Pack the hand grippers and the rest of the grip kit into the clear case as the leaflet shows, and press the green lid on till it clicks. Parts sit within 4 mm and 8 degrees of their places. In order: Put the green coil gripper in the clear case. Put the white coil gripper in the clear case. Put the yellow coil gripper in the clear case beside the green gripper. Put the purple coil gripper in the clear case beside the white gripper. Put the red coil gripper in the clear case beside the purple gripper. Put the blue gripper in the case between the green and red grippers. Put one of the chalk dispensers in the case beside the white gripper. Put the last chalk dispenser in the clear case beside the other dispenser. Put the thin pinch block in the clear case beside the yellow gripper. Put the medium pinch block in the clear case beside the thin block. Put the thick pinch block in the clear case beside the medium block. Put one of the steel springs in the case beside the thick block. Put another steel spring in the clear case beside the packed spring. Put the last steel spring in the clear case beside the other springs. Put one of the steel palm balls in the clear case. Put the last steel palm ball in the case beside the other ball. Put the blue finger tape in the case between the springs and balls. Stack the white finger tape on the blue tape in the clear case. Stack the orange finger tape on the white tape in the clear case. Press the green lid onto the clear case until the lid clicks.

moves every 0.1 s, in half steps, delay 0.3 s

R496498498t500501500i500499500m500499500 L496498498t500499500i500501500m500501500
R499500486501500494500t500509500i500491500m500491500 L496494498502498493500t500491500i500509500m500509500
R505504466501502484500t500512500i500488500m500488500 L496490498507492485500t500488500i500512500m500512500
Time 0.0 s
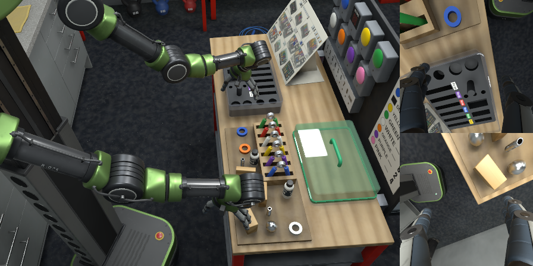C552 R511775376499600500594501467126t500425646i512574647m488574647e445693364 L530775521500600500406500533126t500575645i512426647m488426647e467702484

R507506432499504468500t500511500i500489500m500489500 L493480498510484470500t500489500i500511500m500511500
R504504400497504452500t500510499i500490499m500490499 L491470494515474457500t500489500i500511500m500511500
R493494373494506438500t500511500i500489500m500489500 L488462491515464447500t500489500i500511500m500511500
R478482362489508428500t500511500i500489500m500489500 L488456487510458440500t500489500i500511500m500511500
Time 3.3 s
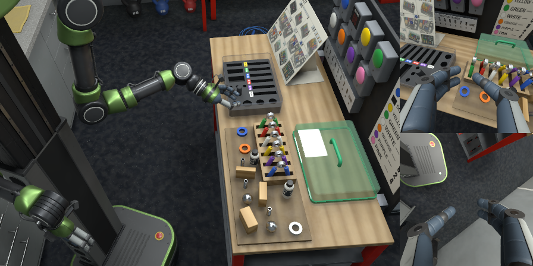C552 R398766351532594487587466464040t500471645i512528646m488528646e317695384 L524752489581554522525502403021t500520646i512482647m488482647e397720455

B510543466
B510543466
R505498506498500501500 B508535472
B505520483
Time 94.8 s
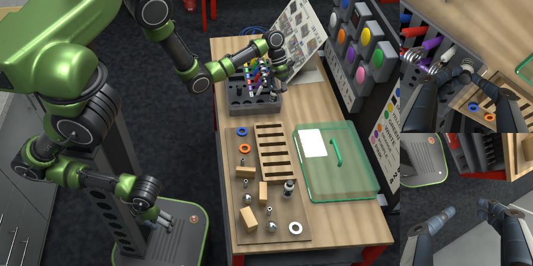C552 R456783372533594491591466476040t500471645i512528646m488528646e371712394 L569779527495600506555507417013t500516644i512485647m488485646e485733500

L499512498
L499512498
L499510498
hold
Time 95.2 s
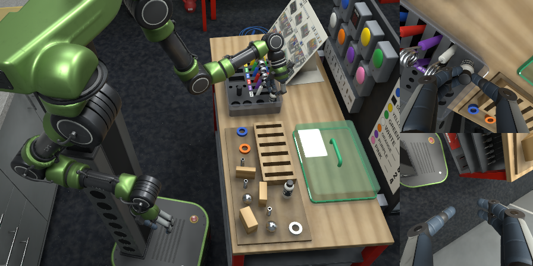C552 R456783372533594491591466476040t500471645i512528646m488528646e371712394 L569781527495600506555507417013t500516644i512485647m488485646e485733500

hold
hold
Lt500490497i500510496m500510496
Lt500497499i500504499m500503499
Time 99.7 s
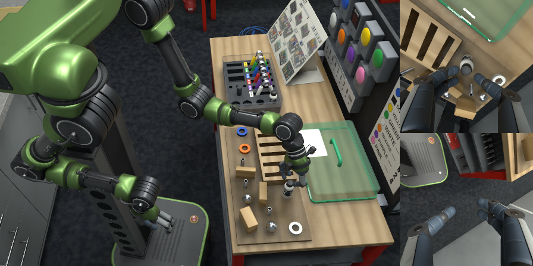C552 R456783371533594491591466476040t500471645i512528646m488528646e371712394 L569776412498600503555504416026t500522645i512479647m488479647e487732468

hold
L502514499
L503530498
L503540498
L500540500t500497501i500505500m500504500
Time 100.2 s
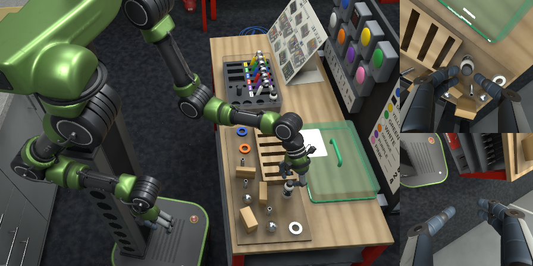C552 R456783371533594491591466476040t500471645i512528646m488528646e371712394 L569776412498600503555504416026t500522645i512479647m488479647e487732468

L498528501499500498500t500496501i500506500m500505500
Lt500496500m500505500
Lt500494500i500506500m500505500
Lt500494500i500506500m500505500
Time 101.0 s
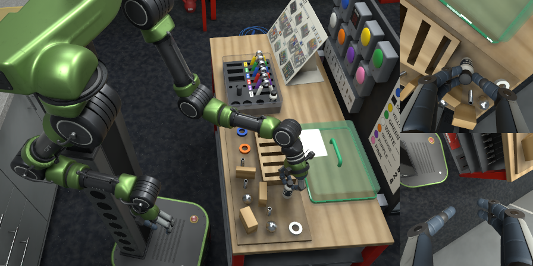C552 R456783371533594491591466476040t500471645i512528646m488528646e371712394 L570783412498600503555503416016t500518646i512485648m488484647e486732468

L498474501t500485493m500512495
L498448504t500485494
L497410517
L495384536500498500500i500513495
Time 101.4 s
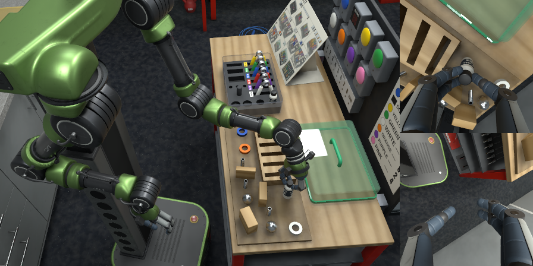C552 R456783371533594491591466476040t500471645i512528646m488528646e371712394 L570783412498600503555504416014t500516645i512485647m488485646e486732468

L489378570
L484390603
L481414633501496502500
L477436651
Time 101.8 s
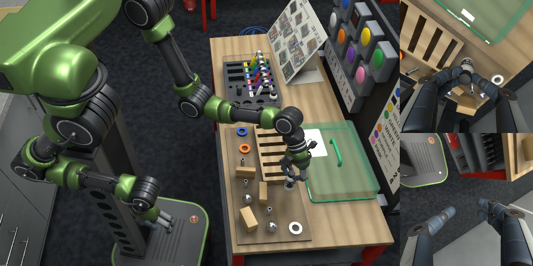C552 R456783371533594491591466476040t500471645i512528646m488528646e371712394 L569766417499600503555503417013t500516644i512485647m488485646e486732469

L476456659501496502500
L477470664
L475480665501496502500
L476486667
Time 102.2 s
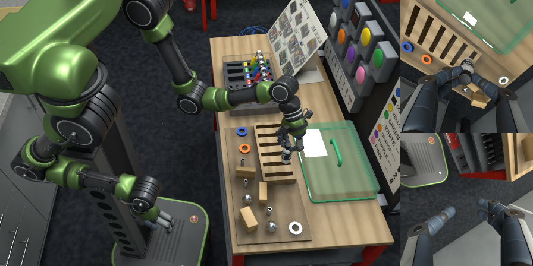C552 R456783372533594491591466476040t500471645i512528646m488528646e371712394 L566754440499600503557503418013t500516644i512485647m488485646e483734477

L475492665501496502500
L476494667
L476500667501496502500
L476504667
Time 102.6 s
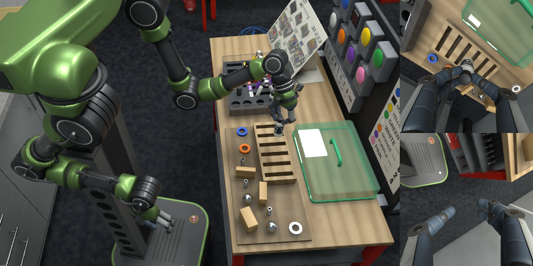C552 R456783372533594491591466476040t500471645i512528646m488528646e371712394 L563751468498600502558503419013t500516644i512485647m488485646e478736484

L476512667502496499500
L477520664502496499500
L478538658
L478556645501498502500
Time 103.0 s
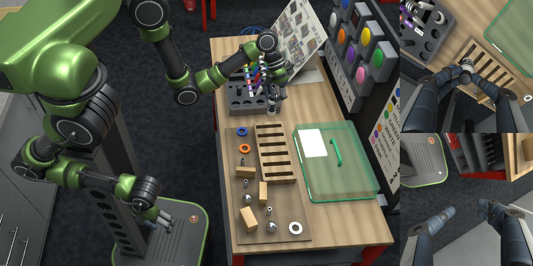C552 R456783372533594491591466476040t500471645i512528646m488528646e371712394 L559751496498600502560503420013t500516644i512485647m488485646e476736490

L483578615501498502500
L487592577
L492584540
L495566516
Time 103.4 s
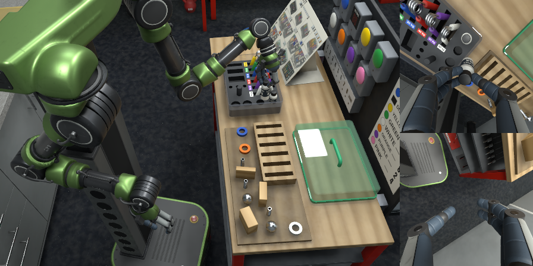C552 R456783372533594491591466476040t500471645i512528646m488528646e371712394 L556760521498600502561503421013t500516644i512485647m488485646e476736495

L496538505
L498518501502498499500
hold
hold
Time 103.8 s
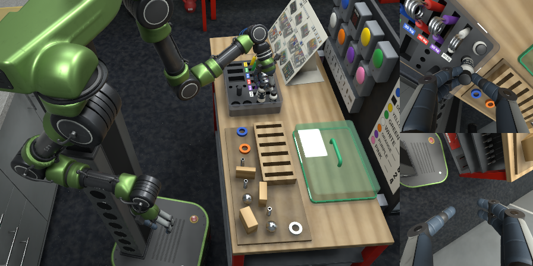C552 R456783372533594491591466476040t500471645i512528646m488528646e371712394 L555772526498600502562503421013t500516644i512485647m488485646e474736495

Lt500487495m500513495
hold
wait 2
L499498496
hold
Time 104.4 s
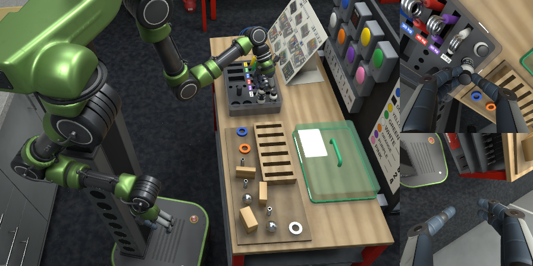C552 R456783372533594491591466476040t500471645i512528646m488528646e371712394 L555773526498600503562503422013t500516645i512485647m488485646e473736495

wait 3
L497498500502500503500
L496500501506502505500
L497504500
L497508500
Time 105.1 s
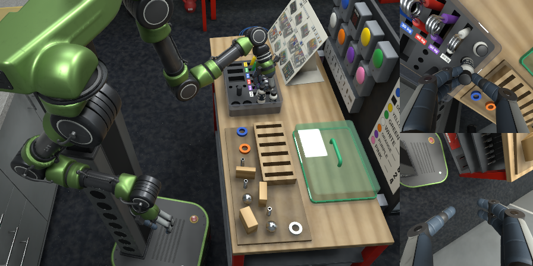C552 R456783372533594491591466476040t500471645i512528646m488528646e371712394 L555773526498600503562503422013t500516645i512485647m488485646e473736495

L499510498
L499512498
L499512498
L497512500
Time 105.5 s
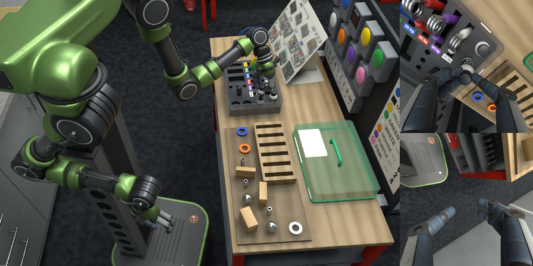C552 R456783372533594491591466476040t500471645i512528646m488528646e371712394 L555774526496600505561507421013t500516645i512485647m488485646e473736495

L497510500
L497510500
L499512498
L499512498
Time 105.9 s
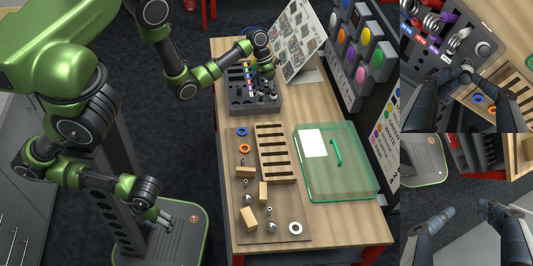C552 R456783372533594491591466476040t500471645i512528646m488528646e371712394 L555776526496600505561507421013t500516645i512485647m488485646e473737495

L500512500
L500512500
L499512498
L499512498
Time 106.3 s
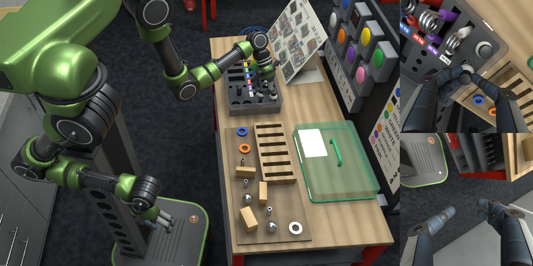C552 R456783372533594491591466476040t500471645i512528646m488528646e371712394 L555778526496600505561507421013t500516645i512485647m488485646e473737494

L499512498
L499510498
L497510500
L497510500
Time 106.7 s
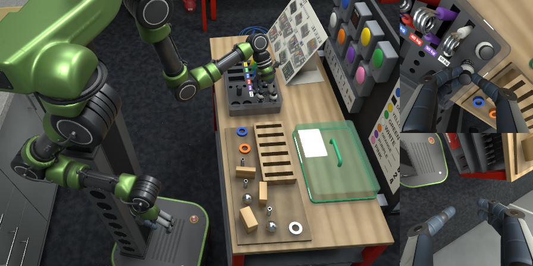C552 R456783372533594491591466476040t500471645i512528646m488528646e371712394 L555781526496600505561507421013t500516645i512485647m488485646e472737494

hold
hold
L499500498
hold
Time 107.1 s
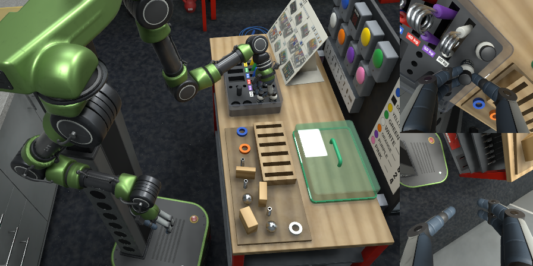C552 R456783372533594491591466476040t500471645i512528646m488528646e371712394 L555783526496600505561507421013t500516645i512485647m488485646e472737494

hold
Lt500494498i500507498m500507498
Lt500499500i500501500m500501500
Lt500501500i500498500m500498500
Lt500502500i500497500m500497500
Lt500503500i500497500m500497500
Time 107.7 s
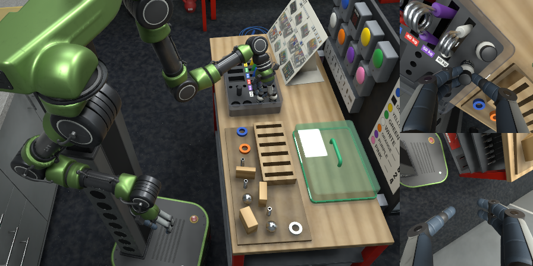C552 R456783372533594491591466476040t500471645i512528646m488528646e371712394 L555783526496600505561507421014t500517645i512485647m488485646e472737494

hold
Lt500501500
Li500498500m500499500
L499488498m500499500
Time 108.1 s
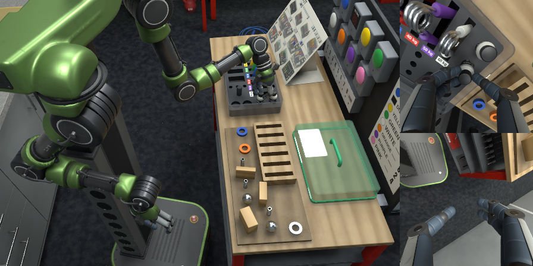C552 R456783372533594491591466476040t500471645i512528646m488528646e371712394 L555783526496600505561507421021t500520645i512482647m488481647e472737494

L499468496t500501500m500499500
L495452479500504500500i500498500m500498500
L488446450500508500500t500502501
L477452412498516501500m500499500
L469464381497524500500t500501500
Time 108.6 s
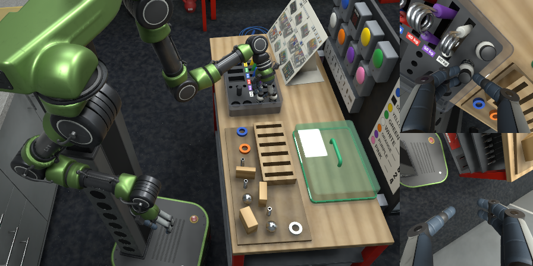C552 R456783372533594491591466476040t500471645i512528646m488528646e371712394 L555780526496600506561507421023t500520645i512480647m488480647e472737494

L464478360497532500500
L461488352497536500500
L460494348496538501500
L460498348496540501500
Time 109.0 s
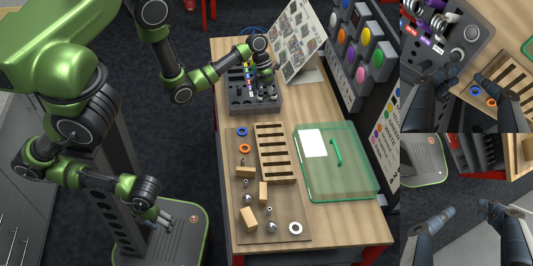C552 R456783372533594491591466476040t500471645i512528646m488528646e371712393 L551773511497600505553506416026t500522646i512479647m488479647e466738489

L460502348496542501500
L460504348496542501500
L460506348496542501500
L460506348496540498500
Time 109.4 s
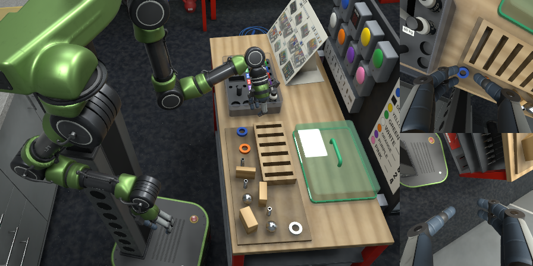C552 R456783372533594491591466476040t500471645i512528646m488528646e371712393 L545772486498600505533506406026t500522645i512479647m488479647e458738485

L463512349496540498500
L461518350496536498500
L465530362496532501500
L469540384496526501500
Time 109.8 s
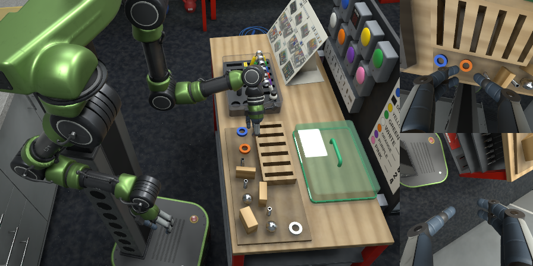C552 R456783372533594491591466476040t500471645i512528646m488528646e371712393 L538773460499600504510505401026t500522645i512479647m488479647e455738486

L478548417497518500500
L488548450497512500500
L495538476
L498522491
